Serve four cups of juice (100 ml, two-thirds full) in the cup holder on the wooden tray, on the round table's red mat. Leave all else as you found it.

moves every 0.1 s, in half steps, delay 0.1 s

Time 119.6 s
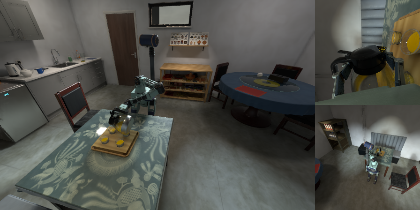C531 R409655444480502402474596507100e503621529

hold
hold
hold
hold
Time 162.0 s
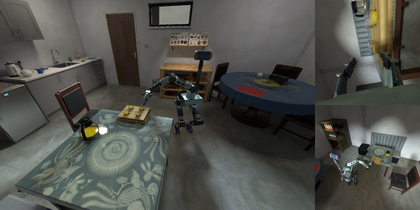C531 R456678566480506402490599509085e542626620

R457570550489506490500
R466556522492504493500
R474544501495504494500
R484526483
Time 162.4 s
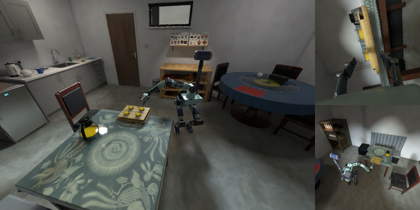C531 R446693577478501403498600501085e533643628

R490516478
R494508483
R499502494
hold
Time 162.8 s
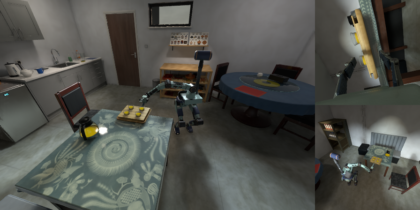C531 R444697573476500403500600500085e532648627

hold
R498500492
R495498480
R492498468
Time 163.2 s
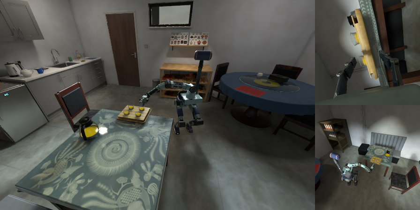C531 R444697573476500403500600500085e532648627

R490500465
R491500460
R489500457
R489498457
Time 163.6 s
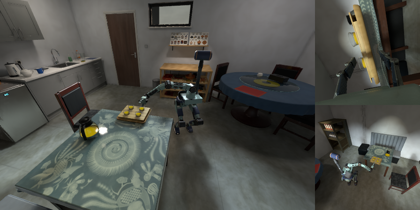C531 R442696565476500403500600500085e532649624

R489500457
R489500457500500500500
R489500457
R490500458
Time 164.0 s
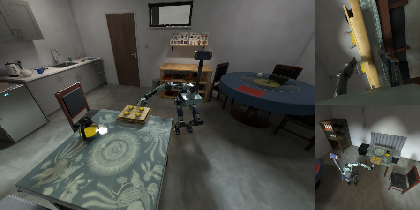C531 R440696555477500403500600500085e532653621

R491502460
R492500468
R494500477
hold
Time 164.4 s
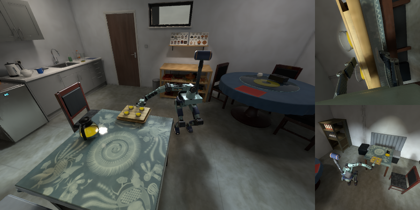C531 R438696547477500403500600500085e532657618

R498500496
hold
R500500500500500500460
R501500502500500500460
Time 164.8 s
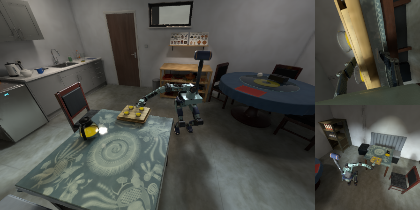C531 R437696545477500403500600500085e532658617

R501500502500500500460
R500498500500500500460
R500500500500500500460
R500500500500500500460
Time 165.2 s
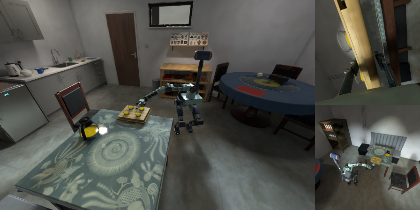C531 R437696545477500403500600500047e532657617

R500500500500500500460
hold
hold
hold
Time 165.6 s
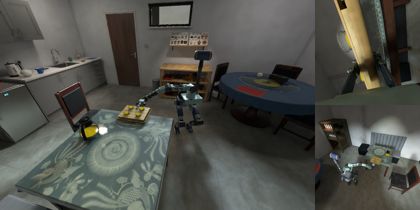C531 R437696545477500403500600500040e532657617

hold
hold
hold
hold
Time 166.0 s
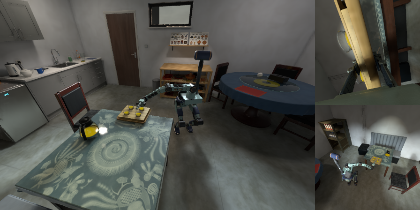C531 R437696545477500403500600500040e532657617

hold
hold
hold
hold
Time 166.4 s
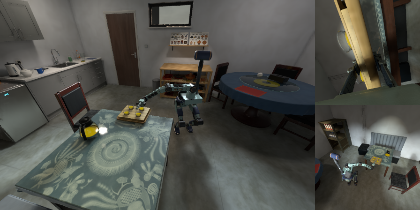C531 R437696545477500403500600500040e532657617

hold
hold
hold
hold
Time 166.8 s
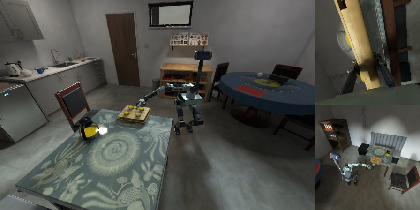C531 R437696545477500403500600500040e532657617

hold
hold
hold
hold
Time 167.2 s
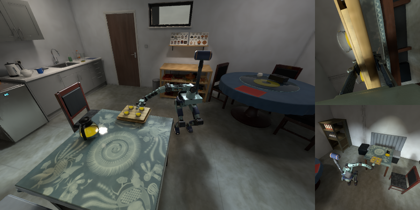C531 R437696545477500403500600500040e532657617

hold
hold
hold
hold
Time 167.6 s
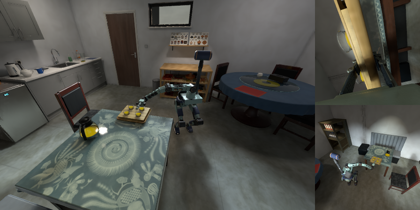C531 R437696545477500403500600500040e532657617

hold
hold
hold
hold
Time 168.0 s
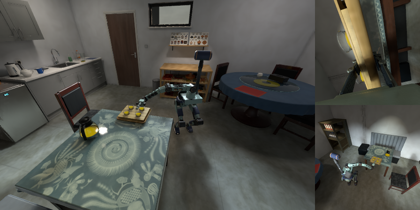C531 R437696545477500403500600500040e532657617

hold
hold
hold
hold
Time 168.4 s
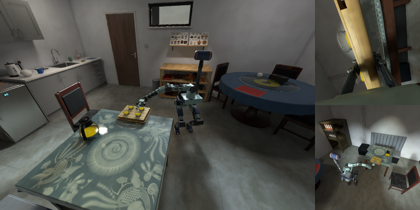C531 R437696545477500403500600500040e532657617

hold
hold
hold
hold
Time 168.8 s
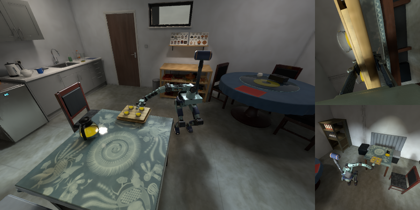C531 R437696545477500403500600500040e532657617

hold
hold
hold
hold
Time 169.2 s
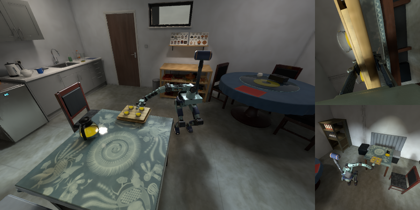C531 R437696545477500403500600500040e532657617

hold
hold
hold
hold
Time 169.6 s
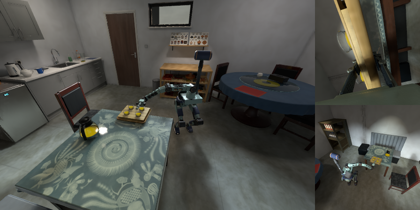C531 R437696545477500403500600500040e532657617

hold
hold
hold
hold
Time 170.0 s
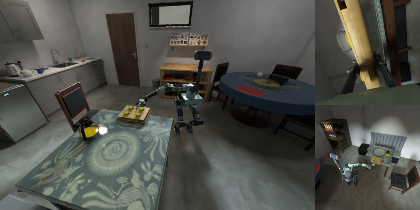C531 R437696545476500403500600500040e532657617

hold
R500494500498500501500
R500488500496500502500
R501478502
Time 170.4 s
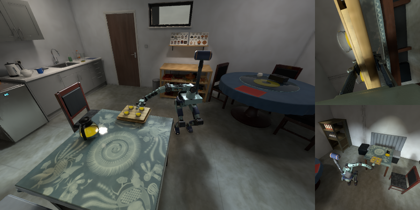C531 R437696545476500403500600500040e532657617

R502468504494500501500
R507454501490500502500
R515448495488498503500
R528442485487494506500
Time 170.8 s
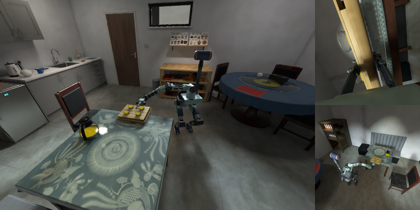C531 R437693546476501403501600501040e533653617

R539444475489492505500
R552448465490492502500
R566446457490490502500
R582452443493486503500
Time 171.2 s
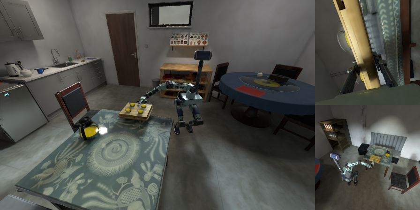C531 R445683542480498402500600498040e537643614

R591458434492484502500e532450474
R602464429492482502500e532454474
R610470428492482502500e535458471
R614476428492480502500
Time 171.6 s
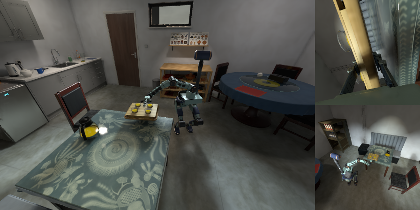C531 R464676528490497401500600497040e545629607

R618480431492480502500
R620480436492480502500
R622484440493482499500
R624484445493480499500
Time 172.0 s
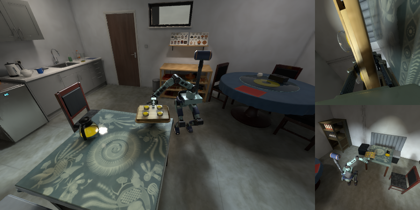C531 R490673513503498400500600498040e555620600

R627486451491480500500
R627486455491480500500
R628486459493480499500
R631486464493478499500
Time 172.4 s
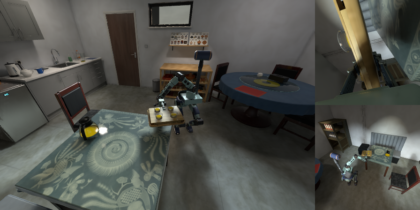C531 R517672502516498401501600498040e565612596

R633486470491478500500
R633488474490478498500
R635486478492478497500
R636486484492478497500
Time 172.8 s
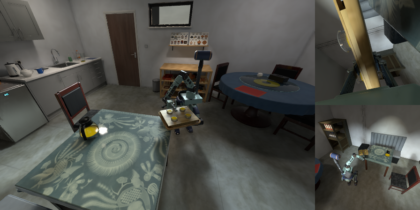C531 R546670495531497405501600497040e574607593

R634486489492478497500
R635486493492478497500
R635488497495478498500
R635488502494478496500
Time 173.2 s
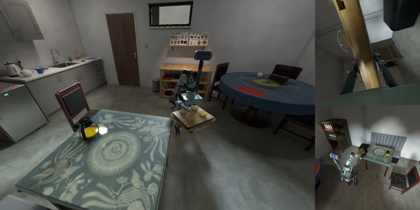C531 R576669492545497411501600498040e584602592

R635486506491476495500
R634486509491476495500
R636486514494476496500
R636486519494476496500
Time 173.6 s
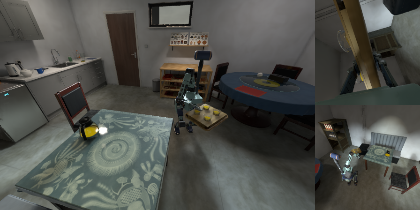C531 R606668493559497420502600498040e592598592

R633484522493476494500
R631488526495476494500
R631486530495476494500
R632486534495476494500
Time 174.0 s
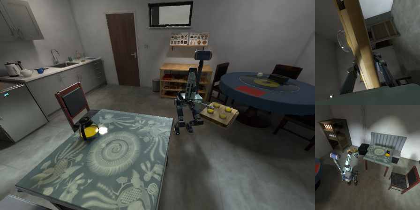C531 R635666497572497431502600499040e601595592

R631486537493476494500
R630486539493476494500
R627486543495474494500
R625486548497476493500
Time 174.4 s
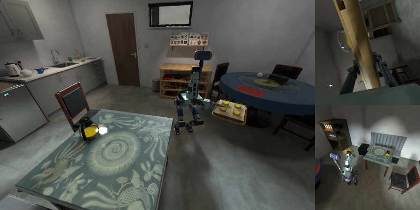C531 R664665505583497445502600498040e608593593

R624486551497476493500
R626488554497476493500
R622486556497476493500
R620488560497478493500
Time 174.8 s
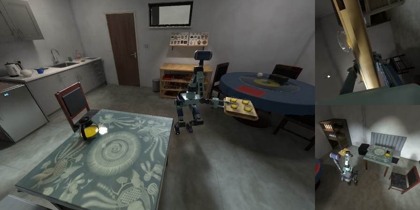C531 R692663516592497461503600500040e616593593

R619486562497476493500
R617488568497476493500
R613486569497478493500
R610488573498478492500
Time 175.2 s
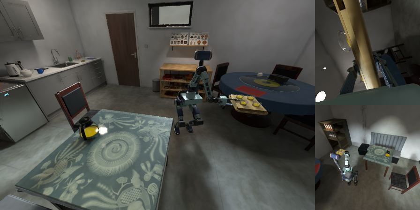C531 R718662529597498477502600500040e624594592

R609488575498478492500
R608488582498478490500
R605486586498478490500
R599490587498478492500
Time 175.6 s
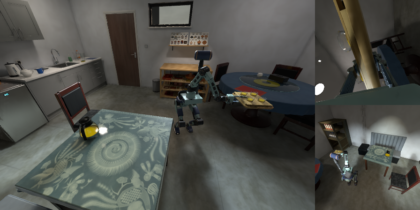C531 R743661546600497493503600500040e633595591

R599490591498480492500
R594488595500480491500
R591488597501480493500
R588488601501480493500
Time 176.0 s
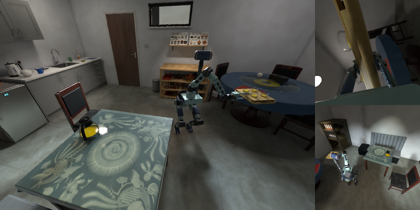C531 R765660566600497508503600500040e642598590

R585490604500480491500
R580490608502480490500
R575490611502482490500
R572488614502482490500e552532498
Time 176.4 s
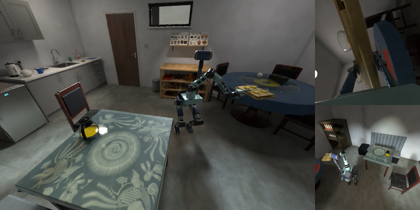C531 R784660589597498523502600501040e653602591

R567488617501482493500
R560490617503482492500
R558488621502482490500
R552490615502482490500
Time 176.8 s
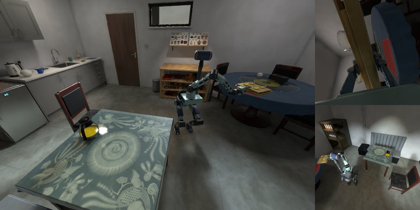C531 R799660614593498536502600501040e664607594

R546490609503484492500
R536488593505488491500
R529488582503490492500
R525488568503490492500
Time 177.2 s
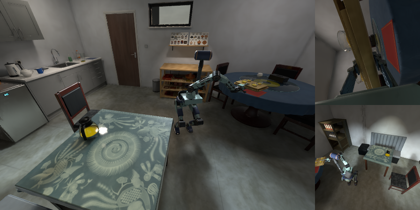C531 R809660638588498547502600502040e674612599

R519490555503492492500
R510490531505496491500
R502490510
R500490496
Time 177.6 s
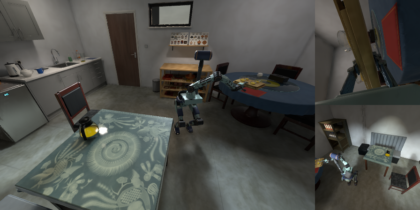C531 R813659651586497552502600502040e679615602

hold
hold
hold
hold
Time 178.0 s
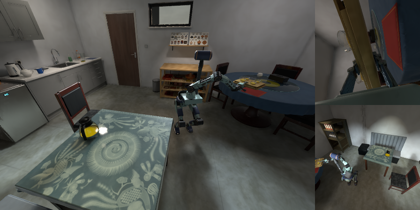C531 R813659650586497551502600502040e679615602

hold
hold
hold
hold
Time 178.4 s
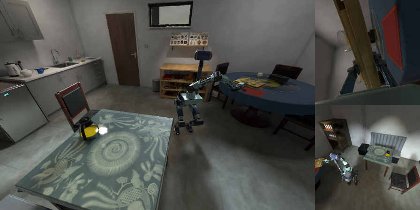C531 R813659650586497551502600502040e679615602

hold
hold
hold
hold
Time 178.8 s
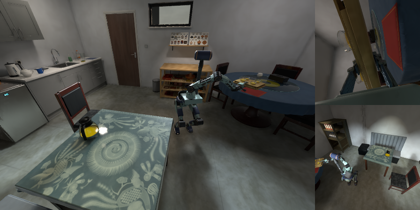C531 R813659650586497551502600502040e679615602

hold
hold
hold
hold
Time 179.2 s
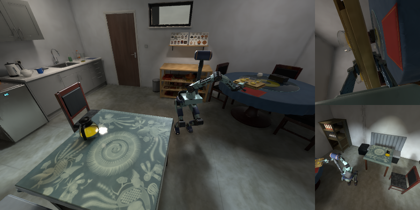C531 R813659650586497551502600502040e679615602

hold
R506506508
R516522517
R524538524504498494500
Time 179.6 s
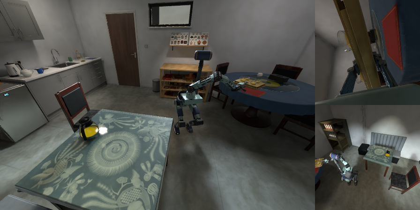C531 R814660650586497551503600502040e680616602

R527542525
R531550530504498494500
R533558533
R529560531504498494500
